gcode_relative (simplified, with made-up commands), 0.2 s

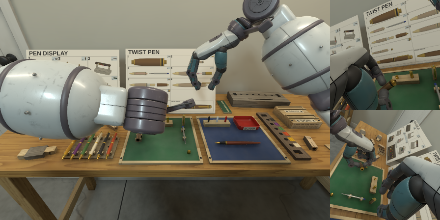R 779 -134 199, 0 0 -100, 25 97 0, 24, tips 21 36 153, 34 80 155, 9 80 154. L 716 45 74, 33 -10 -94, -87 -42 -26, 1, tips 24 -41 133, 27 -71 135, 8 -56 79. Base. Head 0 32. Camera 269 0 416, 85 0 -53, 0 -100 0

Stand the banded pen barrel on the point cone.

T1 G91 G1 X0.0 Y0.0 Z0.0 A0.0 B0.0 C0.0 S24.5
T2 G91 G1 X20.6 Y-2.6 Z4.4 A-11.7 B-4.6 C2.3 S0.5
